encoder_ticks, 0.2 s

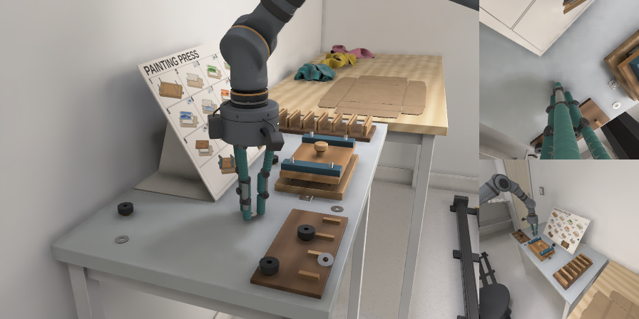R joints -8 8 53 87 -12 46 -11, 644 21 18, 0 0 -100, -2 -100 0, 22. Torso joints 731. Base. Camera 386 721 416, 34 -86 -37, -93 -36 -2
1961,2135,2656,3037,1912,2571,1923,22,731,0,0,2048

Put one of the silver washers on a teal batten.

1982,2140,2602,3062,1902,2607,1886,16,731,0,0,2048
